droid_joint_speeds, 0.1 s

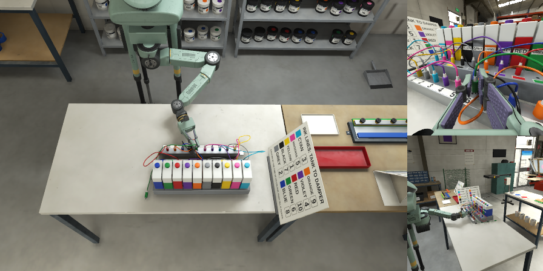R joints -91 89 101 131 5 -63 84, 775 250 78, 92 39 -10, 39 -92 0, 12. Torso joints 610. Base. Camera 1517 228 1434, -51 4 -86, 4 100 3

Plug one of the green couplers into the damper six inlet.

[0.01, 0.00, 0.00, 0.04, 0.00, -0.04, 0.00, 1.00, 0.000, 0.000, 0.000, 0.00]
